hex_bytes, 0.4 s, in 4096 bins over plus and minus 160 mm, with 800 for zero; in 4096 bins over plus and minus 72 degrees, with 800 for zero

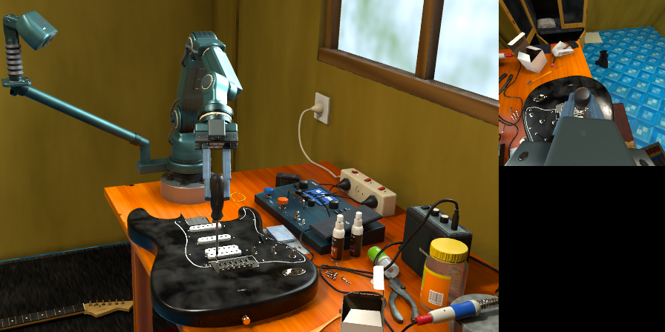R -46 448 1090, 6 71 -70, -100 0 -8, 23. Camera 1359, 1 34 94, 100 -3 0

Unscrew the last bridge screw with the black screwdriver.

8028117FF9157FC6DCFFF
